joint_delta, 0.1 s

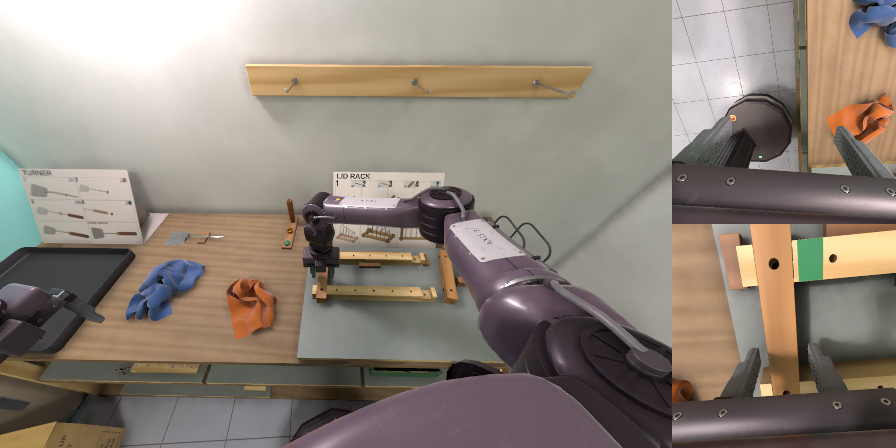R joints 75 28 -97 72 -73 -9 157, 535 -157 64, 0 0 -100, -40 -91 0, 50. L joints 154 62 -146 120 -81 24 -166, 399 327 326, 0 0 -100, 84 -54 0, 110. Torso joints 766. Base. Camera 132 -31 720, 65 -28 -70, -39 -92 0

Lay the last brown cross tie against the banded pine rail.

R531558497569480513518540 L501500501501499501501500 T499 B500500500
